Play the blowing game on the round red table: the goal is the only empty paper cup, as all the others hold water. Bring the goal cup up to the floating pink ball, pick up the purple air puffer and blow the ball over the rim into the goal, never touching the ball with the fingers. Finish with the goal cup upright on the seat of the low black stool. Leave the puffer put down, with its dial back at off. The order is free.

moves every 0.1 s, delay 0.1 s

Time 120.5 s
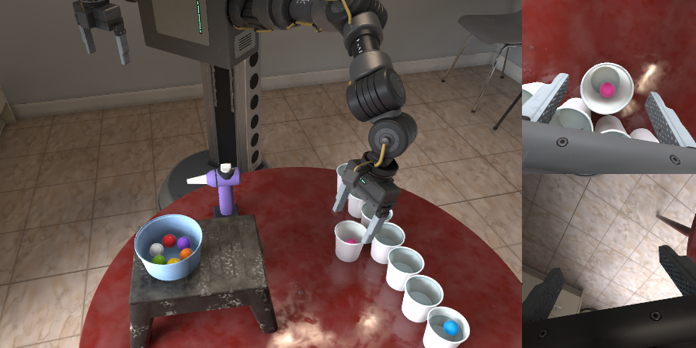C540 R407612495500600500585500448110e388524560 L549665398477597489455500589090e553579469

L498531500
L499518500
L500506501
hold
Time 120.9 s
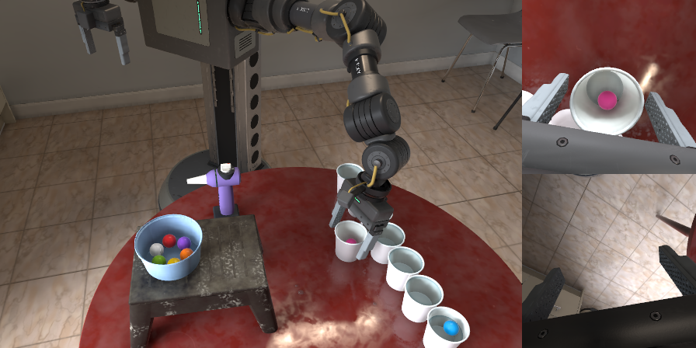C540 R407612495500600500585500448110e388524560 L548673397477597488455500589090e553583468

hold
L500500500
L500500500500499500467
hold
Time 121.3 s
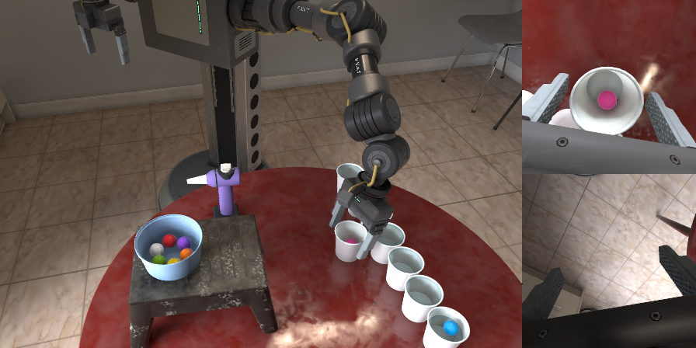C540 R407612495500600500585500448110e388524560 L548673398477597488454500589090e553583468

L500499500500500500500
hold
L500500500
hold
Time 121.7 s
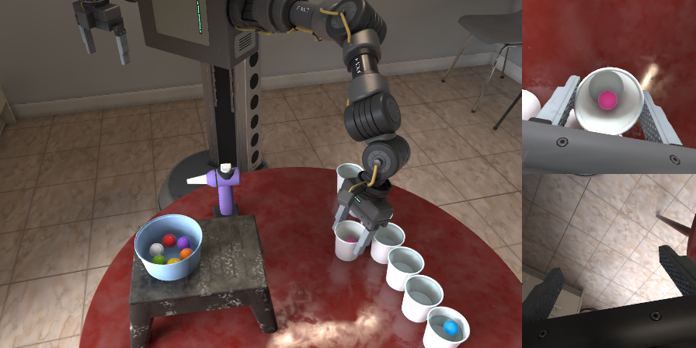C540 R407612495500600500585500448110e388524560 L548673398477597488454500589062e553583468

L500491501
L500475500
L495460499500499500500
L487452497500497500500e494476503
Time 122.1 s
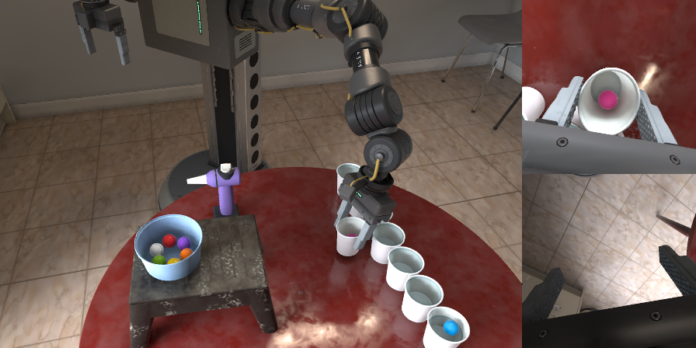C540 R407612495500600500585500448110e388524560 L548665397477597488454500589059e553578470

L474456495500494500500
L462467491500491500500
L453476489500489500500
L451479488500488500500
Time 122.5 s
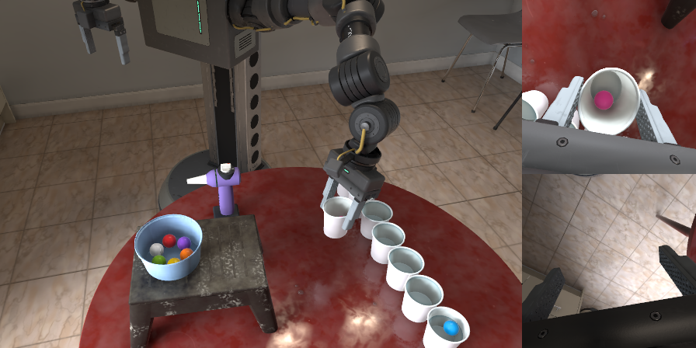C540 R407612495500600500585500448110e388524560 L537652395478596486446500584058e550572470

L450478488500488500500
L450477488500488500500
L450478489500488500500
L449479488500488500500
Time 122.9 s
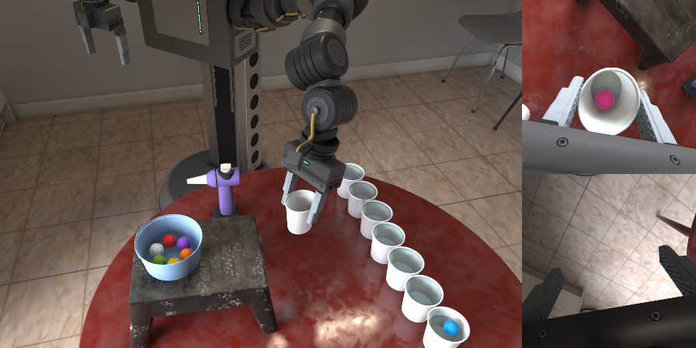C540 R407612495500600500585500448110e388524560 L518643390481597482433500574058e540566467

L449483488500488500500
L448488488500488500500
L452494489500488500500
L458501490500490500500
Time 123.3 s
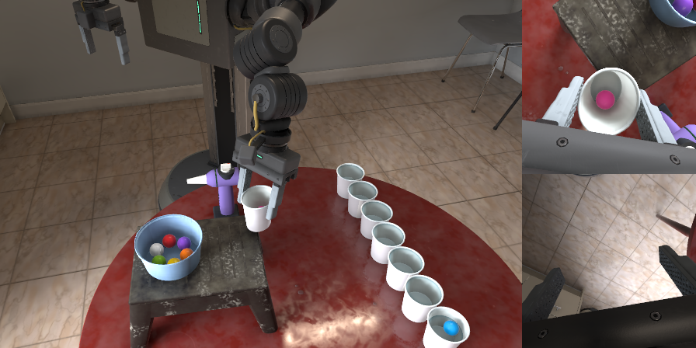C540 R407612495500600500585500448110e388524560 L495637385485597479420500560058e521563462

L471508493500493500500e477511492
L485515497
L496515499
L500509500
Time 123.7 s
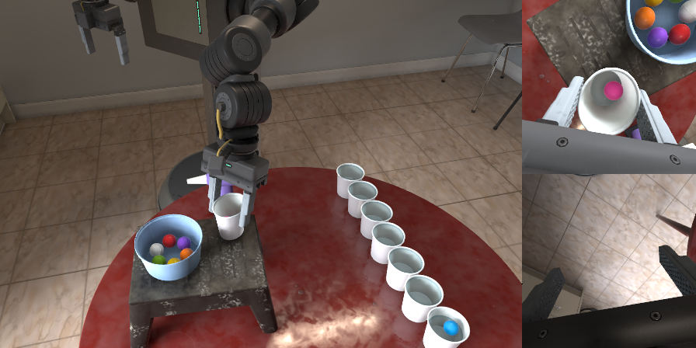C540 R407612495500600500585500448110e388524560 L487641383486597478416500555058e515566460

hold
L499500500500499500500
L500500500
hold
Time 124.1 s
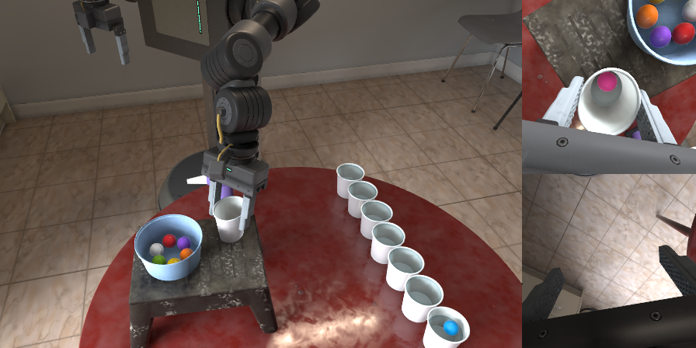C540 R407612495500600500585500448110e388524560 L487642383486597478416500554058e515567460

hold
hold
hold
hold
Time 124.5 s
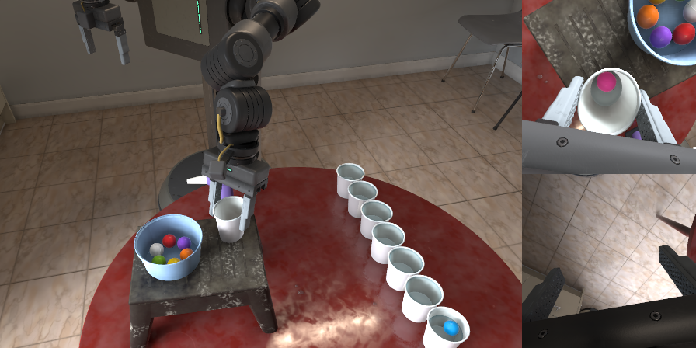C540 R407612495500600500585500448110e388524560 L487642383486597478416500554058e515567460

hold
hold
hold
hold
